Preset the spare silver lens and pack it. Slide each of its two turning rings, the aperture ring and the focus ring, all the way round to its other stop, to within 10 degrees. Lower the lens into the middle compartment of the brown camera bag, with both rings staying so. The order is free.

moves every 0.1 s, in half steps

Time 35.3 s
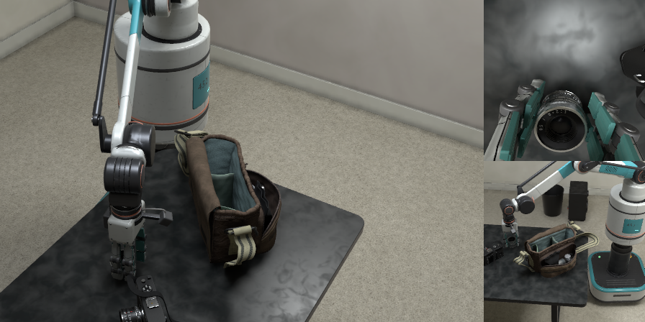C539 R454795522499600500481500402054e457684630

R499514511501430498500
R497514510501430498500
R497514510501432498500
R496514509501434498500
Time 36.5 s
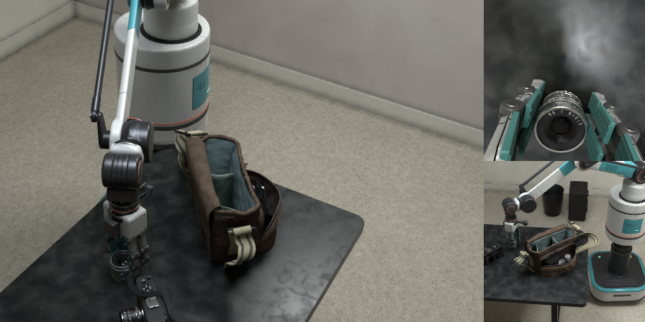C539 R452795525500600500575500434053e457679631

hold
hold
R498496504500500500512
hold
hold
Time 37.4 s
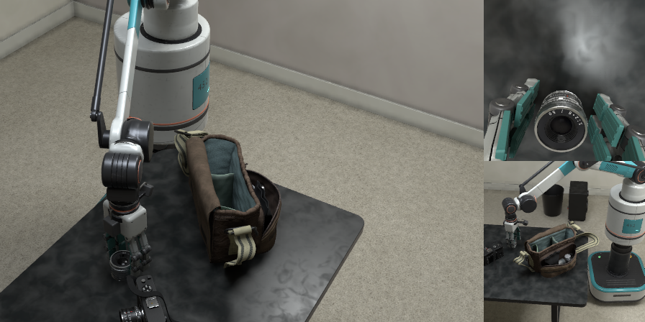C539 R452794525500600500575500434065e457679632

R495486496500518500500
R489476490500536500500
R485472489498544499500
R485474490498544499500
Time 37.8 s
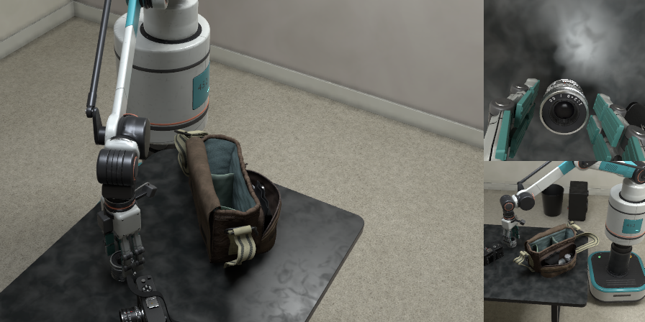C539 R450790522500600500555500416065e456679632

R491482496500526500500
R496492500500508500500
hold
hold
R499496502500500500482
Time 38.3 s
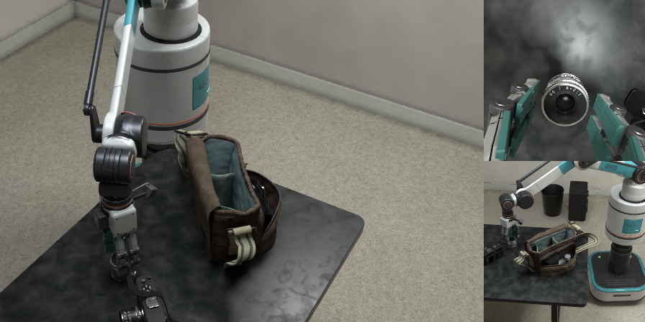C539 R449789522500600500548500412065e455679632

hold
hold
hold
hold
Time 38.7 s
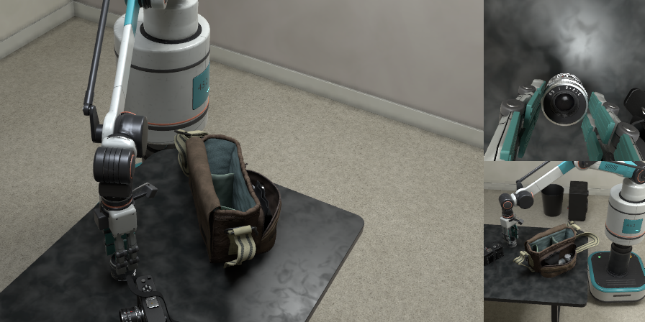C539 R449789522500600500548500412053e455679632

R501498503500500500492
hold
hold
R501478503
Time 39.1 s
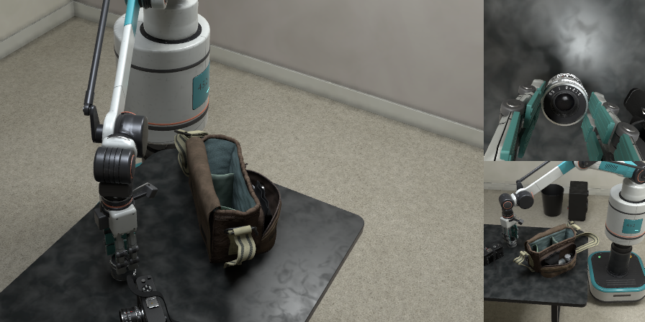C539 R449789522500600500548500412053e455679632

R503454504
R506426510
R515404514498502499500
R531390524498504499500
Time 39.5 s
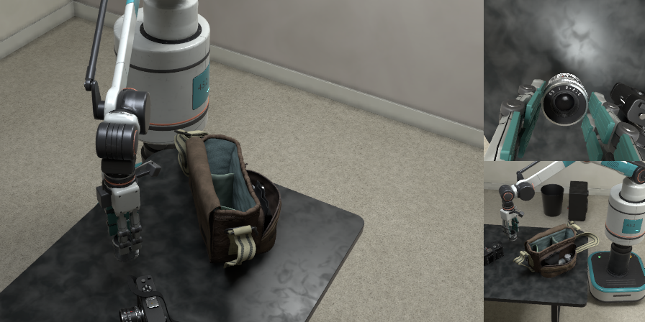C539 R452772524500600500547500412053e456669636

R545386530500504500500
R557392538500506500500
R566400543500508500500
R576410550500508500500
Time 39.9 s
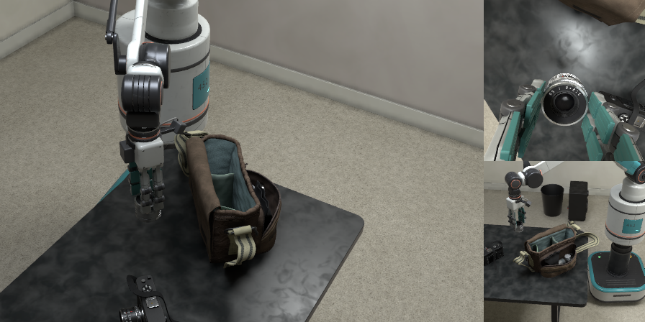C539 R466749532500600500543500410053e462652646

R585420554500508500500
R592432557501510498500
R595444561501512498500
R601460562501512498500
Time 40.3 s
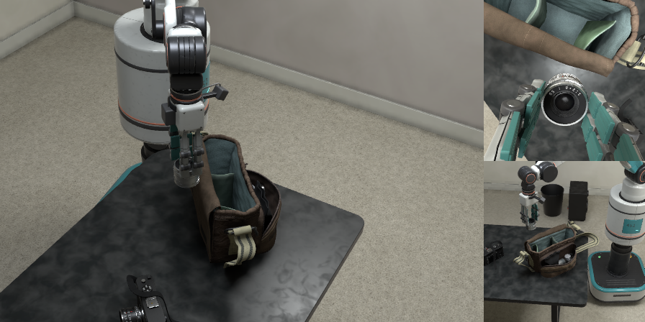C539 R486736545500600500535500406053e469639658

R603476563500512500500
R593496556500512500500
R578514546501510498500
R550526530501506498500
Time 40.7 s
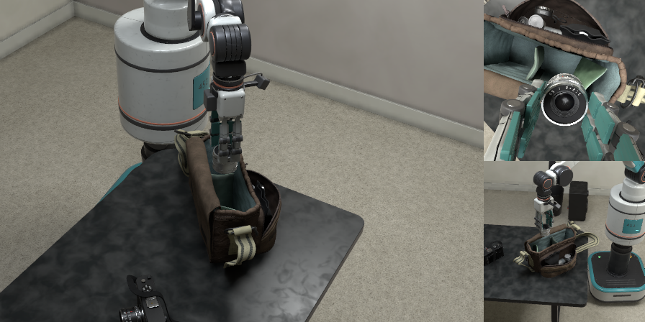C539 R505738556500600500527500404053e476634666

R525528517501504498500
R508516506
R500502504
hold
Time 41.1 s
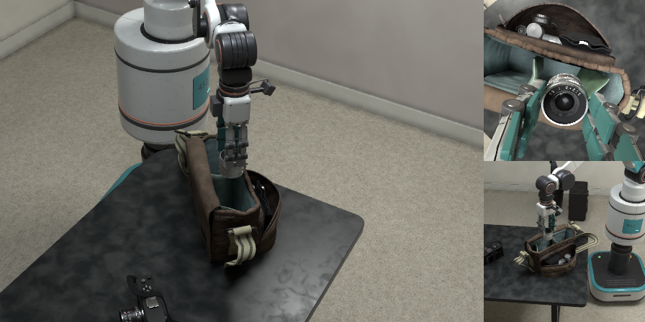C539 R507741558500600500526500404053e478635666

hold
R499510502
R499526502
R497544501
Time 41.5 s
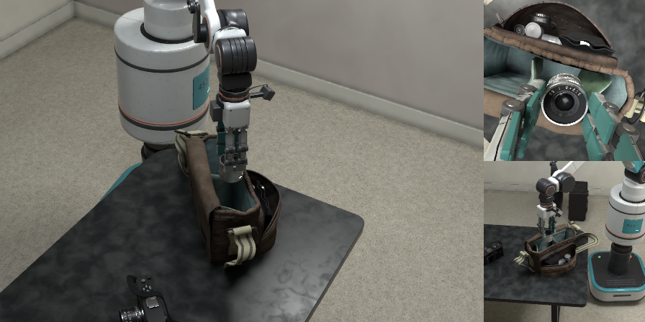C539 R507746558500600500526500404053e478636664

R496556503
R498564504
R498566504
R499566502
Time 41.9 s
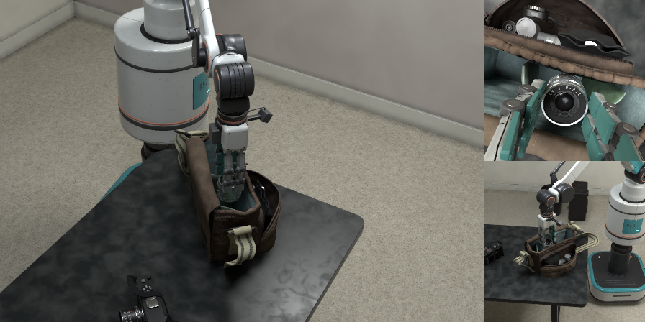C539 R507761558500600500526500404053e480641659

R499566502
R498564504
R496562503
R497556501
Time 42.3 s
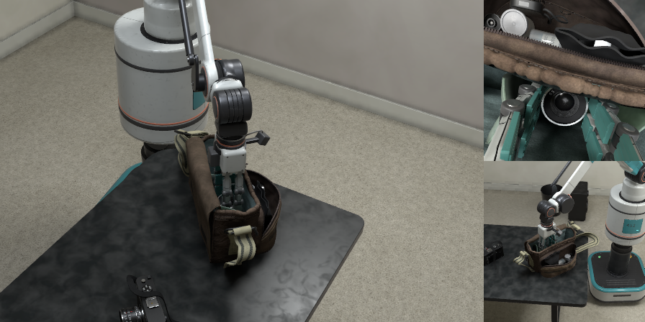C539 R507777558500600500526500404053e481648653

R499548502
R499534502
R499520502
R498514504
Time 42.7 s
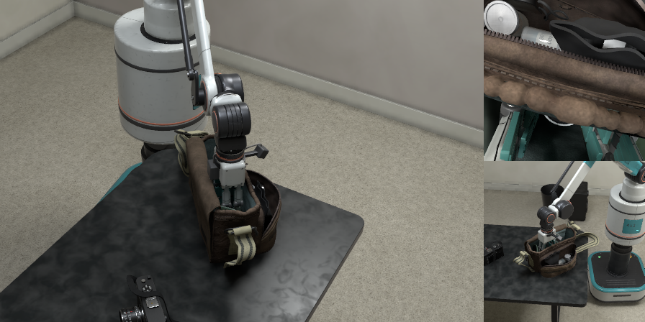C539 R507784558500600500526500404053e482653649

R499512502
R499506502
hold
R499500502499500502500
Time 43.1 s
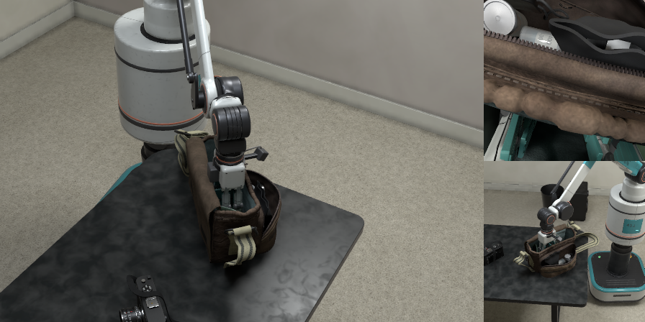C539 R507786558500600500526500404053e482654648

hold
hold
hold
hold
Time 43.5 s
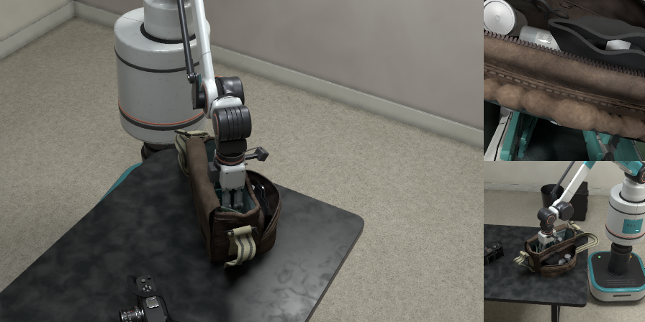C539 R507786558500600500526500404053e483654648

hold
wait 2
R499500502500500500510
R499500502500500500505
hold
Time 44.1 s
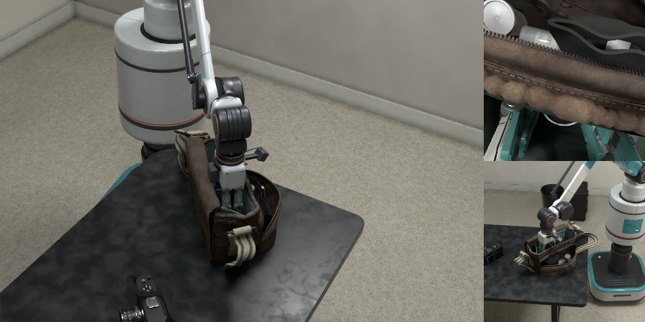C539 R507786558500600500526500404055e483654648

hold
hold
R500486504
R498472504
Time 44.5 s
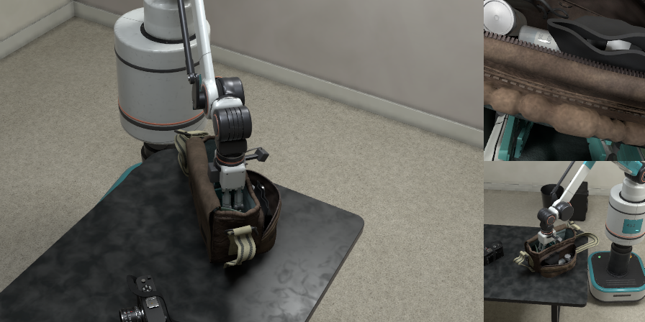C539 R507786558500600500526500404058e483654648

R499452502
R499434502
R499416502
R499404502
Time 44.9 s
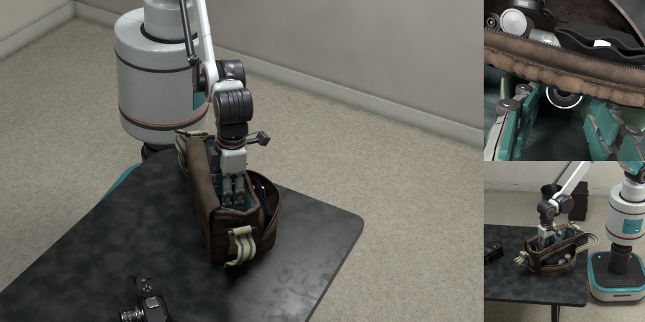C539 R507772558500600500526500404058e481647653

R500398500500502500500
R501396498500504500500
R503414484502518501500
R509438467505534503500
